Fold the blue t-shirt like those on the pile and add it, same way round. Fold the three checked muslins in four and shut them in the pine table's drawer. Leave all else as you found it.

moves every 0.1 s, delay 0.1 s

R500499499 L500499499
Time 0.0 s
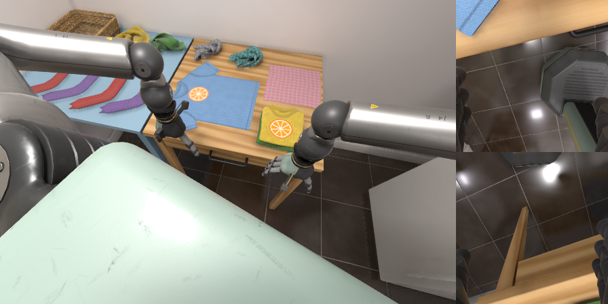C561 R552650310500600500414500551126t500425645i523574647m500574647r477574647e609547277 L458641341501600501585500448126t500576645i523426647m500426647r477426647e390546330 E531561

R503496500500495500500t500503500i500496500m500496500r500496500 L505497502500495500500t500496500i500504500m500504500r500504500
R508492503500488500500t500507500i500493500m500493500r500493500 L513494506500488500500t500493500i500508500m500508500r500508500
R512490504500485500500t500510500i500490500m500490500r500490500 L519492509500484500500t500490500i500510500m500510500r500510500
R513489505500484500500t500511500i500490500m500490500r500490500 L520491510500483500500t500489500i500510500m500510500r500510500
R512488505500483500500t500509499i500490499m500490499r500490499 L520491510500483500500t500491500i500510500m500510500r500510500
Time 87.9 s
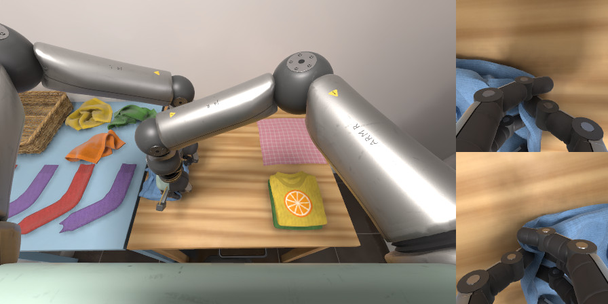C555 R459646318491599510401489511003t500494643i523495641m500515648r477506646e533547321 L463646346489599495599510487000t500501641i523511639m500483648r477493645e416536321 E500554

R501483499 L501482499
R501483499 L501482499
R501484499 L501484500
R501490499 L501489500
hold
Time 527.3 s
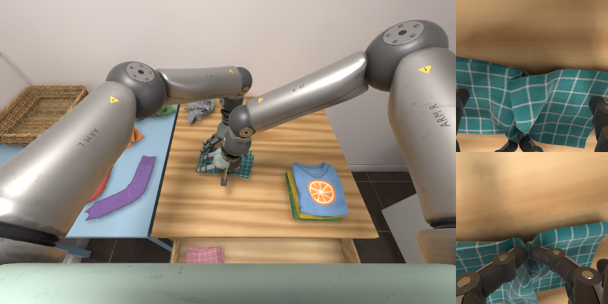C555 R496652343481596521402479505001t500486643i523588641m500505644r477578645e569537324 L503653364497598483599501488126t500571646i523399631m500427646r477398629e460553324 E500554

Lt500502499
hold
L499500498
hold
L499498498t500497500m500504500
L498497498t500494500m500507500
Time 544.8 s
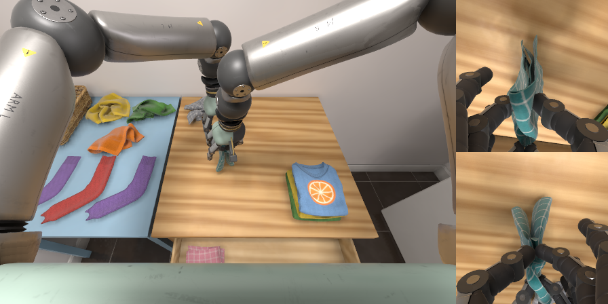C555 R500621344493598520403498477000t500494643i523557653m500511647r477547652e568513317 L496624365510598481597495524001t500508644i523450652m500489648r477455652e441530324 E500554

R504500502501489497500i500499500r500499500 L495499499501488498500i500502500e483505500
R504499502502488497500i500499500 L495499498500488499500e484507500
R504499502502489497500i500499500r500499500 L496499498501488499500
R505499502502489496500i500499500 L497499498501487498500i500501500
R504499502502489497500i500499500 L496499498501487498500i500501500
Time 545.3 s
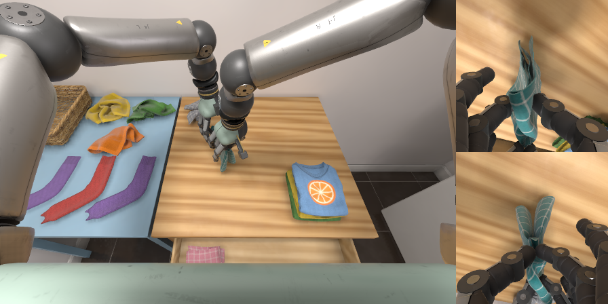C555 R503621346494598521410504456000t500495643i523555653m500511647r477545652e568511316 L494624365517598486588491546001t500508644i523452652m500489648r477455652e431533323 E500554

R504499503502488497500i500499500 L496500498501487499500
R504499503502488497500i500499500r500499500 L497499497501488499500i500501500
R504499503502489497500i500499500e498496498 L497499497501488499500m500506498
R504500503502489498500i500499500e500496498 L496499497501487498500
R504500503502488499500i500499500 L496500496501487498500i500501500
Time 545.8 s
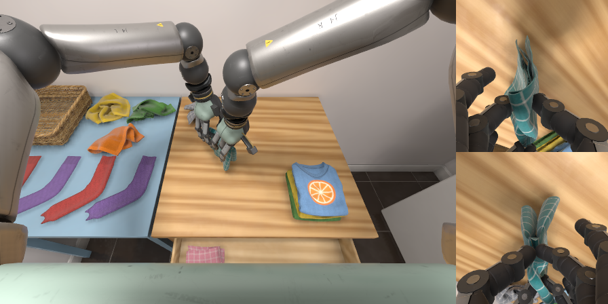C555 R505621348495597523423511438000t500495643i523554653m500511647r477545652e568509315 L492624364522597492574488566001t500507644i523453652m500489648r477455652e421535322 E500554

R504499503501488499500i500499500 L497499497501488499500
R504499503501488499500i500499500 L498499497502488499500
R504499504502488499500i500499500 L499499497502487499500
R504499504502489499500i500499500 L498499496501487499500
R503499504502489499500i500499500 L498500496501488499500
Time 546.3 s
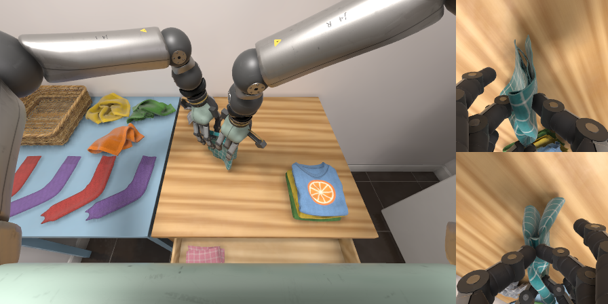C555 R507621351492597524439515422000t500495643i523552653m500511647r477545652e571508314 L490624363526597501555484582001t500507644i523454652m500488648r477455652e413538320 E500554

R503499504502488499500i500499500 L498500496502488499500
R503499504502488499500i500499500 L498499496502488500500
R503499504501488500500i500499500 L499499496501488500500m500506498
R503500504501488500500i500499500 L499499496501487499500
R503500505502488499500i500499500e510509503 L499499496502487499500
